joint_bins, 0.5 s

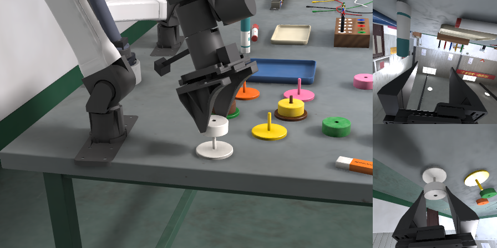R joints -9 -26 139 45 100 20, 259 -346 56, 33 -23 -92, 51 86 -3, 49. L joints -37 -85 170 23 46 -14, 268 316 108, 96 -15 -22, 16 99 2, 75. Camera 378 -1216 443, -17 90 -41, 99 16 -5

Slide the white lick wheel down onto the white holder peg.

128 130 137 119 128 128 150 128 128 128 128 128 128 255
